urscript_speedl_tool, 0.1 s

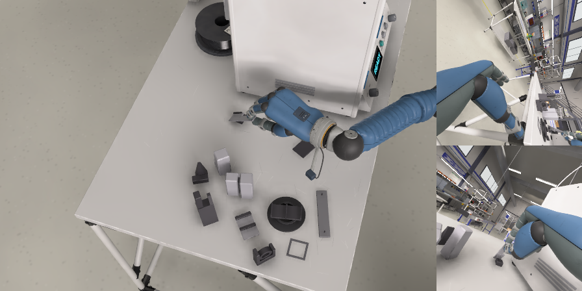R 4 1260 878, -55 70 45, -53 -71 46, 0, tips 27 62 197, 31 87 199, 11 72 101, -19 69 90. L 137 1433 239, -30 -3 95, 88 -40 26, 154, tips 26 17 196, 37 -167 199, 7 -168 200, -22 -169 194. Camera 2386, -7 85 53, 100 9 0

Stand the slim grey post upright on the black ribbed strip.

speedl(in_tool([0.005, -0.079, -0.080, 0.00, 0.00, 0.00]), a=5) # right
rq_move(255) # right
set_thumb([0.000, 0.000, 0.000]) # right
set_index([0.000, 0.000, 0.000]) # right
set_middle([0.000, 0.000, 0.000]) # right
set_ring([0.000, 0.000, 0.000]) # right
speedl(in_tool([0.000, 0.000, 0.000, 0.00, 0.00, 0.00]), a=5) # left
rq_move(0) # left
set_thumb([0.000, 0.000, 0.000]) # left
set_index([0.000, 0.000, 0.000]) # left
set_middle([0.000, 0.000, 0.000]) # left
set_ring([0.000, 0.000, 0.000]) # left
